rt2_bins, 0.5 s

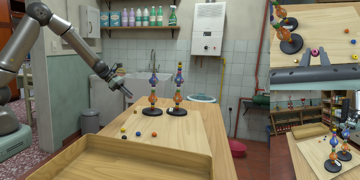R 435 -450 146, 9 -76 -64, -99 -12 0, 22. Camera -515 -803 406, 92 32 -22, 33 -94 2

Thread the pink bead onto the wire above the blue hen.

0 172 100 210 127 129 133 255
